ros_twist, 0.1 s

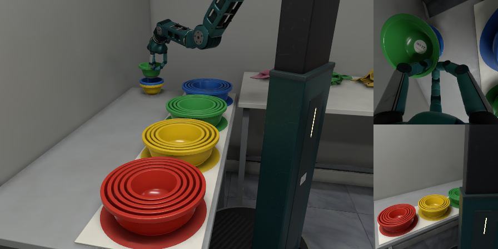R 661 -97 148, 24 -8 -97, -91 31 -26, 6, tips 0 -18 153, 7 4 150, -7 4 151. Base. Camera -461 904 495, 62 -67 -40, -74 -67 -1

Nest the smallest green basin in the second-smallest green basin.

twist: {linear: {x: -0.106, y: 0.039, z: 0.038}, angular: {x: 0.00, y: 0.01, z: -0.13}}
gripper: {position: 0.000}
thumb: {thumb_x: 0.000, thumb_y: 0.000, thumb_z: 0.000}
index: {index_x: 0.000, index_y: 0.000, index_z: 0.000}
middle: {middle_x: 0.000, middle_y: 0.000, middle_z: 0.000}
cmd_vel: {linear: {x: 0.000, y: 0.000}, angular: {z: 0.00}}
